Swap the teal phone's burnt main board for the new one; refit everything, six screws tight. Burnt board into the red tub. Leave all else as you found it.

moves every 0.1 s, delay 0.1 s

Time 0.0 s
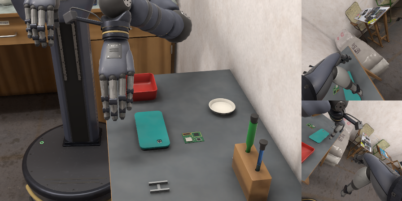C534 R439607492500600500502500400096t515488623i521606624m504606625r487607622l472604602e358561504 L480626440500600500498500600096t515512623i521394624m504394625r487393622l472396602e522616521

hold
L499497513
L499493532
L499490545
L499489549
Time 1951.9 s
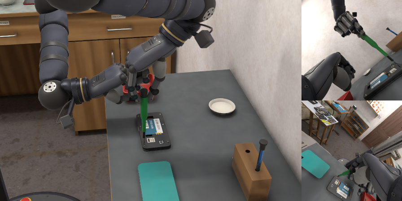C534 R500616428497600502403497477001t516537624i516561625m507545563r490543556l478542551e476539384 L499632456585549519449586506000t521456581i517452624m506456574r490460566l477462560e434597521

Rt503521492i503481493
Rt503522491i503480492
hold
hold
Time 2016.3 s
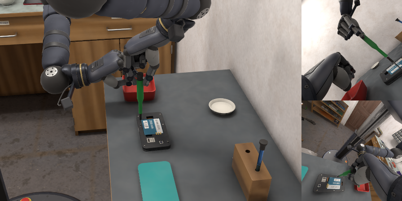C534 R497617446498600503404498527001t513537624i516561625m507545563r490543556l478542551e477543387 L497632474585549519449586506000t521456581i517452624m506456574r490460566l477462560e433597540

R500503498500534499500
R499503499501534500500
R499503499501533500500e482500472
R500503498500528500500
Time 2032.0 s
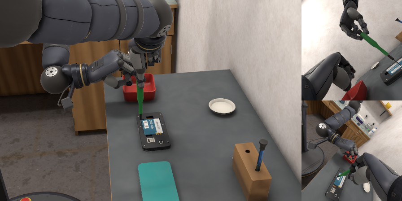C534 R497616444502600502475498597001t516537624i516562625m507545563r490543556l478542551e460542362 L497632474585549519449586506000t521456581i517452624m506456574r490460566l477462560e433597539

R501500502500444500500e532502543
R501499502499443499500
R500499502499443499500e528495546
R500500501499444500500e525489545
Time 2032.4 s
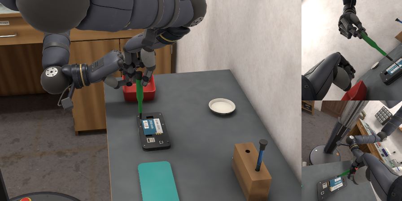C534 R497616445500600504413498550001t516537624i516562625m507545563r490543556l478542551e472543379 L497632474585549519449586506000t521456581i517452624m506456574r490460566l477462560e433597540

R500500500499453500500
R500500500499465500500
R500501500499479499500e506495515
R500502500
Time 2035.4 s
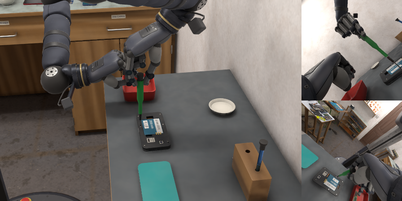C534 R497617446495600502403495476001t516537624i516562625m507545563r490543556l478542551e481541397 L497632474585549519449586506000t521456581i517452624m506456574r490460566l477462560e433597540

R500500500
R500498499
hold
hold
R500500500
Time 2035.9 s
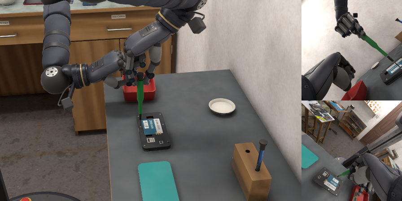C534 R498616446495600502403495476001t516537624i516562625m507545563r490543556l478542551e481541397 L497632474585549519449586506000t521456581i517452624m506456574r490460566l477462560e433597540

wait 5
R500501500
R500503501
hold
hold
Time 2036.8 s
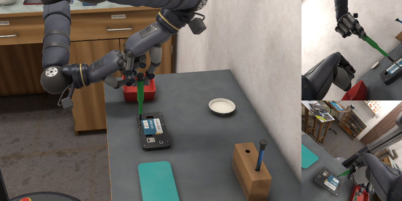C534 R498617446495600502403495476001t516537624i516562625m507545563r490543556l478542551e481541397 L497632474585549519449586506000t521456581i517452624m506456574r490460566l477462560e433597540

hold
R500502499
R500503499
hold
R500503500500501500500
R500503500500507500500
R500503499500514500500
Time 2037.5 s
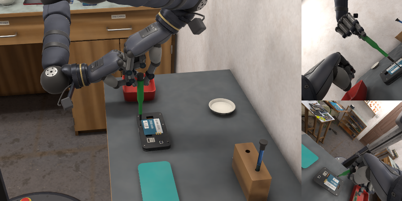C534 R498617446495600502403495477001t516537624i516562625m507545563r490543556l478542551e481541397 L497632474585549519449586506000t521456581i517452624m506456574r490460566l477462560e433597540

R500503498500523500500e494502484
R500503498500531500500t504517494
R500503497500534500500
R499503497500534500500
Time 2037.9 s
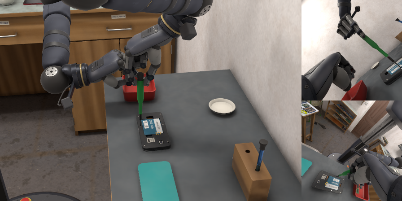C534 R498617446496600504400495508001t515537624i516562625m507545563r490543556l478542551e479542391 L497632474585549519449586506000t521456581i517452624m506456574r490460566l477462560e433597539

R500503498500534500500e485502470
R500503498500535500500
R500503498500535500500
R499503498500533500500
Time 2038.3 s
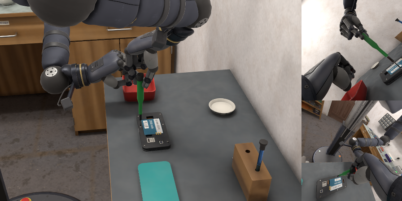C534 R498617445498600505416496555001t516537624i516561625m507545563r490543556l478542551e472543379 L497632474585549519449586506000t521456581i517452624m506456574r490460566l477462560e433597540

R499503498501527500500e484499477
R499503498501520500500
R500503499500511500500
R500503500
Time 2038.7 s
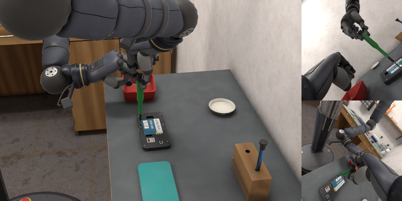C534 R497617444500600506444495583001t517537624i516561625m507545563r490543556l478542551e466543369 L496632474585549519449586506000t521456581i517452624m506456574r490460566l477462560e433597540

hold
hold
R499503499500507500500
R499503499500515500500t501518494i502481493
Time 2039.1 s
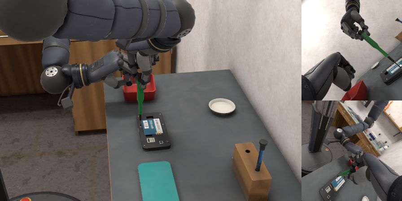C534 R498617445501600506448495585001t517537624i516561625m507545563r490543556l478542551e464543367 L497632474585549519449586506000t521456581i517452624m506456574r490460566l477462560e433597540

R499503499500524500500
R499503498500531500500
R498504498500534500500e485490481
R498504498500534500500e488488484
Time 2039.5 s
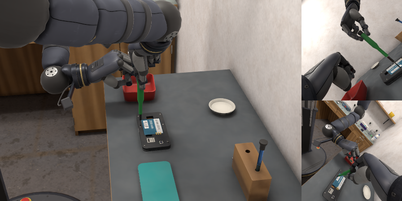C534 R497617444503600505483496598001t516537624i515561625m507545563r490543556l478542551e458540360 L497632474585549519449586506000t521456581i517452624m506456574r490460566l477462560e433597540

R498504499500532500500e490491488
R498504500500530500500e486502489
R498504500500530501500e479519490
R498504500500532501500e475530492
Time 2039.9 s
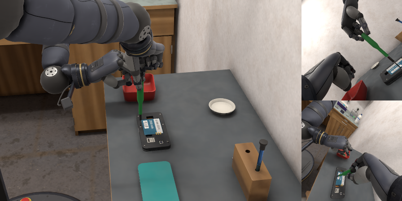C534 R497617444505600503528496596001t516537624i515561625m507545563r490543556l478542551e452541355 L497632474585549519449586506000t521456581i517452624m506456574r490460566l477462560e433597540

R498503499500529500500
R499503499500523499500
R501503499500515499500
R501503499500507500500
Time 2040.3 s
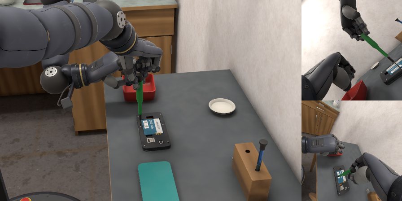C534 R496617444505600502559495581001t516537625i515561625m507545563r490543556l478542551e446549354 L496632474585549519449586506000t521456581i517452624m506456574r490460566l477462560e433598540

hold
hold
hold
R500502499
R500500499
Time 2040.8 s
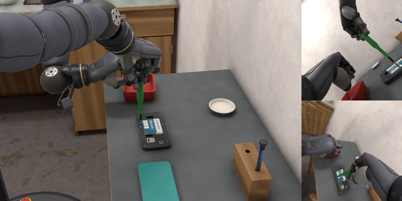C534 R496617444505600502564495577001t516537625i515561625m507545563r490543556l478542551e445550355 L497632474585549519449586506000t521456581i517452624m506456574r490460566l477462560e433598540

R500498500
R500496500499498500500
R500497501499488500500
R500499501499478501500
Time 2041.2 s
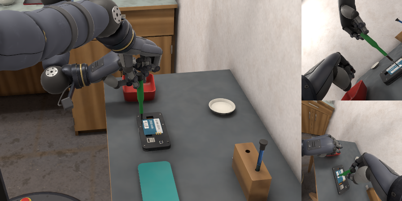C534 R496616444505600501558496581001t516537625i515561625m507545563r490543556l478542551e446548354 L497632474585549519449586506000t521456581i517452624m506456574r490460566l477462560e433598540

R501500501500472501500e523471505
R502500500500470501500
R503499500500469500500
R501500500500467500500
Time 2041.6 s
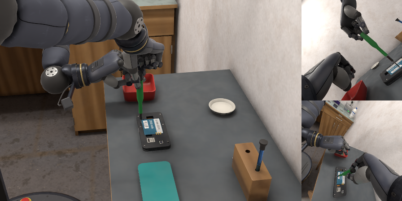C534 R497616444503600502519498598001t516537625i515561625m507545563r490543556l478542551e455538357 L497632474585549519449586506000t521456581i517452624m506456574r490460566l477462560e433597540

R500499501500463500500e516503515
R500499501501460500500
R501499502501455500500
R501500502500449500500e529506536
